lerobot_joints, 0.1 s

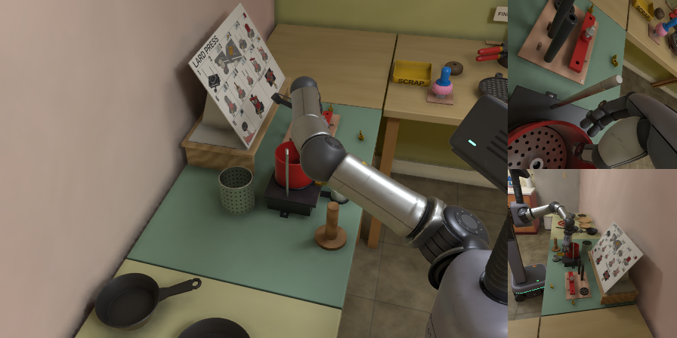R joints 114 18 -84 75 50 -70 48, 315 -600 130, 22 23 -95, -67 -67 -32, 17, tips 13 25 104, 20 54 105, 5 54 105, -9 34 55. Torso joints 676. Base. Camera 381 452 943, 6 -76 -65, -100 -4 -5
{"j1.pos": 114.3, "j2.pos": 17.9, "j3.pos": -83.6, "j4.pos": 74.9, "j5.pos": 49.9, "j6.pos": -70.4, "j7.pos": 48.0, "grip.pos": 21, "thumb_x.pos": 12.8, "thumb_y.pos": 24.7, "thumb_z.pos": 104.4, "index_x.pos": 20.0, "index_y.pos": 54.2, "index_z.pos": 105.2, "middle_x.pos": 4.8, "middle_y.pos": 54.2, "middle_z.pos": 105.1, "ring_x.pos": -8.8, "ring_y.pos": 33.5, "ring_z.pos": 55.3, "t1.pos": 675.6, "forward.pos": 0.0, "left.pos": 0.0, "turn_left.pos": 0.0}

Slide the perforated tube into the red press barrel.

{"j1.pos": 116.6, "j2.pos": 17.8, "j3.pos": -86.1, "j4.pos": 72.8, "j5.pos": 48.2, "j6.pos": -73.7, "j7.pos": 48.3, "grip.pos": 21, "thumb_x.pos": 12.8, "thumb_y.pos": 24.6, "thumb_z.pos": 104.4, "index_x.pos": 19.3, "index_y.pos": 54.0, "index_z.pos": 105.2, "middle_x.pos": 4.8, "middle_y.pos": 54.3, "middle_z.pos": 105.0, "ring_x.pos": -8.8, "ring_y.pos": 33.6, "ring_z.pos": 55.5, "t1.pos": 675.9, "forward.pos": 0.0, "left.pos": 0.0, "turn_left.pos": 0.0}
